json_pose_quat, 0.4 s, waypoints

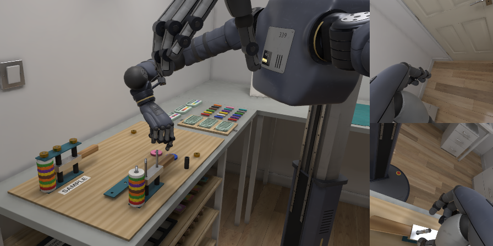R 409 -132 1009, 1 -12 -99, -57 82 -11, 28, tips 15 16 124, 15 75 125, 6 43 75, -10 40 66, -22 39 59. L 480 414 1362, 0 0 -100, -100 0 0, 96, tips 15 12 123, 21 -106 124, 4 -106 125, -13 -107 122, -28 -104 102. Camera 623 767 1423, -29 -89 -35, -96 29 4
{"right": {"position": [0.409, -0.132, 1.009], "rotation": [0.012, 0.298, -0.953, 0.060], "gripper": 0.028, "thumb": [0.015, 0.016, 0.124], "index": [0.015, 0.075, 0.125], "middle": [0.006, 0.043, 0.075], "ring": [-0.010, 0.040, 0.066], "little": [-0.022, 0.039, 0.059]}, "left": {"position": [0.480, 0.414, 1.362], "rotation": [0.001, 0.707, -0.707, 0.000], "gripper": 0.096, "thumb": [0.015, 0.012, 0.123], "index": [0.021, -0.106, 0.124], "middle": [0.004, -0.106, 0.125], "ring": [-0.013, -0.107, 0.122], "little": [-0.028, -0.104, 0.102]}}

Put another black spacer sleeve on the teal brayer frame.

{"right": {"position": [0.384, -0.150, 0.998], "rotation": [0.071, 0.164, -0.983, 0.049], "gripper": 0.017, "thumb": [0.015, 0.024, 0.124], "index": [0.016, 0.067, 0.125], "little": [-0.021, 0.039, 0.060]}, "left": {"position": [0.480, 0.413, 1.362], "rotation": [0.000, 0.712, -0.702, 0.000]}}
